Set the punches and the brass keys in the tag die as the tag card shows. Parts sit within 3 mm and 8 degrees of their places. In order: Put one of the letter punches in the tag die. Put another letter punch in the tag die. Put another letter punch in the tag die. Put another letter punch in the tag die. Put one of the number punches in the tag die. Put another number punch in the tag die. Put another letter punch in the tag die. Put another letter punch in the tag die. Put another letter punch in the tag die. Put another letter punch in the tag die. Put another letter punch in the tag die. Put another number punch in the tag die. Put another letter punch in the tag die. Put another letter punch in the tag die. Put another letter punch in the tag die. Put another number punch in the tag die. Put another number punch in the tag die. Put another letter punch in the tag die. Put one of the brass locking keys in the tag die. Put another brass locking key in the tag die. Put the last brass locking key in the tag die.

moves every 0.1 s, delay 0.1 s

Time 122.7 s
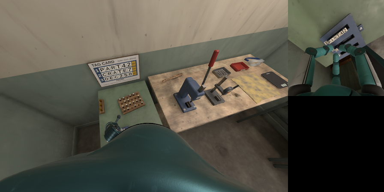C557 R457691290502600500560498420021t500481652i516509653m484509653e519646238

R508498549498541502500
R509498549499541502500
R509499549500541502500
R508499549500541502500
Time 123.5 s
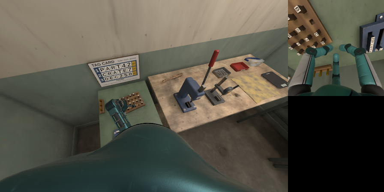C558 R464689333491600498445494417021t500481652i516509653m484509653e496643265

R507498541502535501500
R506498538502532501500
R505499534502529501500
R505499530502526501500
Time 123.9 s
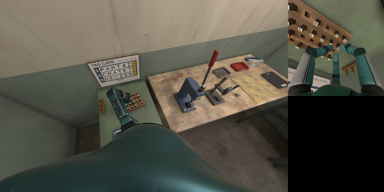C558 R467688351490599506410493457021t500481652i516509653m484509653e489635283

R504499525502522501500
R504499522501519501500
R503499518501515500500
R502499514501512500500
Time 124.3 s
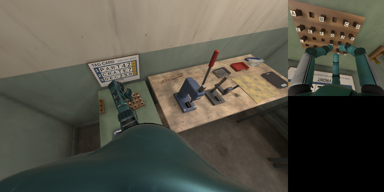C558 R469688363491599511401492491021t500481652i516509653m484509653e486625296

R501499509501508500500
R501499506501505500500
R501500503500503500500
hold
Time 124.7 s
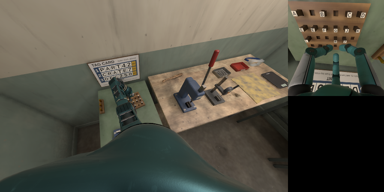C558 R470688368493599514400492504021t500481652i516509653m484509653e484619301

hold
hold
R500502500
R500508500e500509500
R500516500e500518499
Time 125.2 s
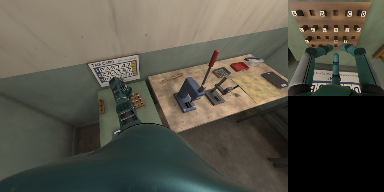C558 R470688368493599513400492505021t500481652i516509653m484509653e484619302

R500520500e500522499
R500516501e500518500
R500509501e500510500
R500503500
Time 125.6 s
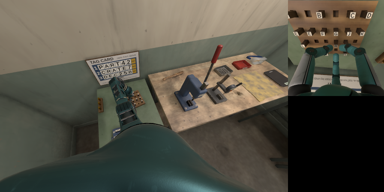C558 R470688368493599513400492505021t500481652i516509653m484509653e484619302

hold
hold
hold
hold
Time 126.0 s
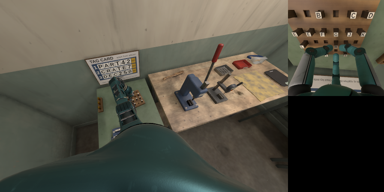C558 R470688368493599513400492505021t500481652i516509653m484509653e484618302

R500503500
R500507500501500500500
R500509500
R500510499
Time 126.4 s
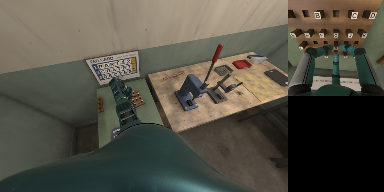C558 R470690368493599514400492505021t500481652i516509653m484509653e484618302

R500509500
R500507500t500503500i497498500m503498500
R500505500t500505500i495497500m505497500
R500503500t500505500
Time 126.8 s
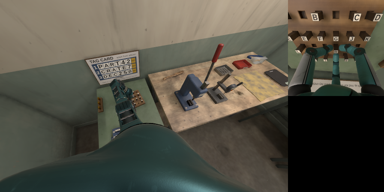C558 R470693368493599514400492505018t500483653i515509653m485509653e483618303

Rt500505500i495497500m505497500
Rt500501499i498499499m502499499
Rt500504497i494496496m506496496
R500501500t500507496i490494494m510494494
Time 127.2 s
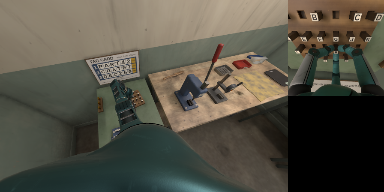C558 R470694368493599514400492505012t500485653i513507653m488507653e483617303

Rt500509495i488493493m511493493
Rt500509496i489494494m510494494
R501499500t500508497m509495495
R501495500t500507497i491494495m508495496
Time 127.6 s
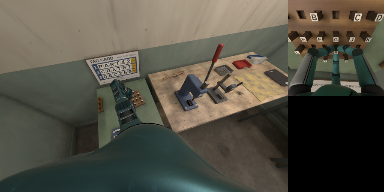C558 R470694368493599514400492505010t500486652i512507652m489506652e483617303

R500490500t500506497i492495495m507496496
R500483500t500506497
R500476499i492495496m506496497
R502470492500494500500t500505498i493495496
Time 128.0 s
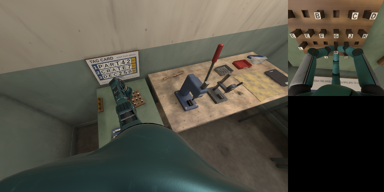C558 R470688368493599514400492505010t500486652i512507652m489506652e484619302

R504470483499487500500
R506480470499477500500i493495496
R508490459499469499500
R510497452499464499500
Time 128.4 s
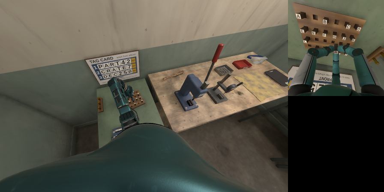C558 R472678358490599511402492480010t500486652i512507652m489506652e488628292

R511500450499462499500i493495497m506496497
R511503451499462498500i493495497m506496497
R509504455500464498500i493495496m506496497
R508507461500469499500i493495496m506496497
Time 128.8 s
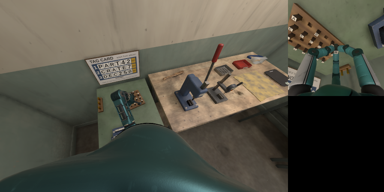C558 R477678335488599503432494427010t500486652i512507653m489506652e500643265

R507511466499474499500
R505516476499482500500
R502521487500490500500i494495496m505496497
R501521495500495500500
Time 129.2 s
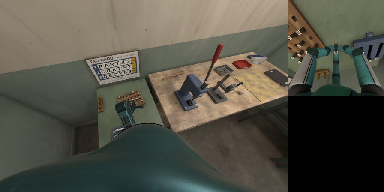C557 R479683325488599500455494411010t500486652i512507652m489507652e506646254

R500518499i494495496m505496497
R500514500i494495496m505496497
R500509500i494495496m505496497
R500504500i494495496m505496497
